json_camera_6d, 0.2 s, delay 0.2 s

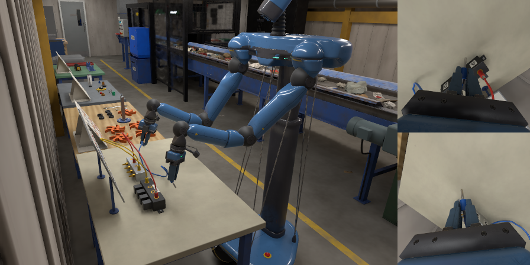R -312 54 1689, -29 90 32, 94 33 -8, 14. L -119 202 1330, -19 97 18, -37 10 -92, 14. Base. Camera 795, 1 -93 -37
{"right": {"position": [-0.312, 0.054, 1.689], "rotation": [0.177, -0.283, 0.943, 0.942, 0.327, -0.079], "gripper": 0.014}, "left": {"position": [-0.119, 0.202, 1.330], "rotation": [0.907, 0.243, -0.343, -0.375, 0.097, -0.922], "gripper": 0.014}, "base": [0.000, 0.000, 0.000]}

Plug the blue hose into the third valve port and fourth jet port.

{"right": {"position": [-0.325, 0.061, 1.652], "rotation": [0.309, -0.005, 0.951, 0.888, 0.360, -0.286], "gripper": 0.000}, "left": {"position": [-0.157, 0.188, 1.343], "rotation": [0.901, 0.423, -0.102, -0.190, 0.172, -0.967], "gripper": 0.000}, "base": [0.000, 0.000, 0.000]}
